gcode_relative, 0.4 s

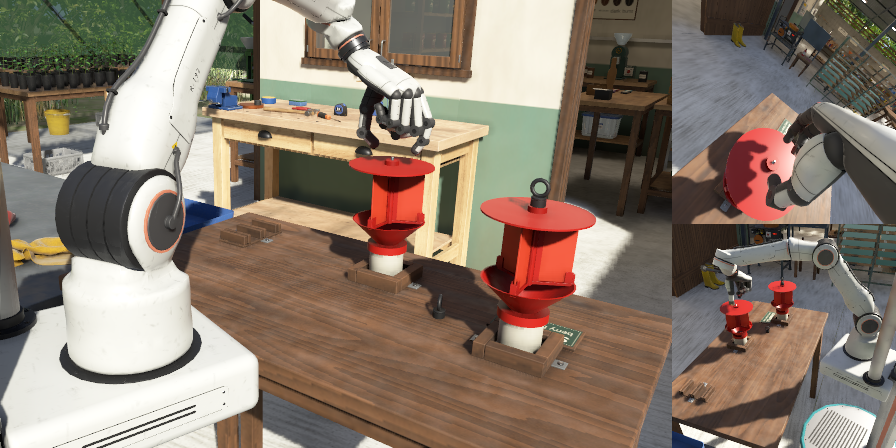R 690 199 1151, 4 0 -100, 42 -91 1, 43, tips 24 24 167, 24 115 172, 8 61 125, -14 57 94, -31 56 85. Base. Camera -193 -709 1392, 60 74 -31, 78 -62 4

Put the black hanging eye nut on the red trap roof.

G91 G1 X0.0 Y0.0 Z0.0 A0.0 B0.0 C0.0 S136.3
M100 (thumb) -2.3 -23.0 1.4
M100 (index) 6.5 16.8 0.9
M100 (middle) 1.9 69.7 28.5
